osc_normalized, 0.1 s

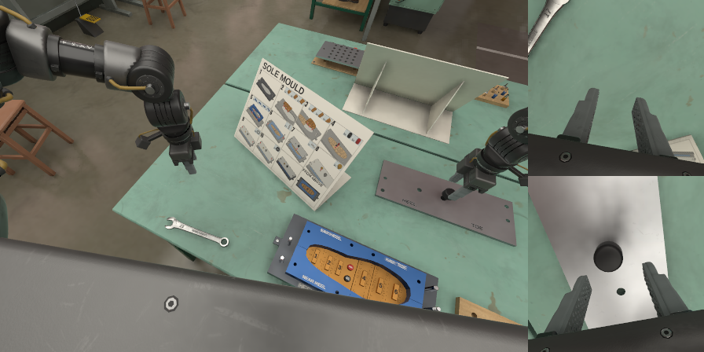R 548 -504 884, 0 0 -100, -96 28 0, 58. L 471 275 948, 0 0 -100, 96 29 0, 38. Base. Head 9 59. Camera 118 10 1515, 52 8 -85, 15 -99 0

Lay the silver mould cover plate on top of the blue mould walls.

[0.002, -0.007, 0.000, 0.000, 0.000, 0.000, -0.05, 0.000, 0.000, 0.000, 0.000, 0.000, 0.000, 0.31, 0.000, 0.000, 0.000, 0.000, 0.000]
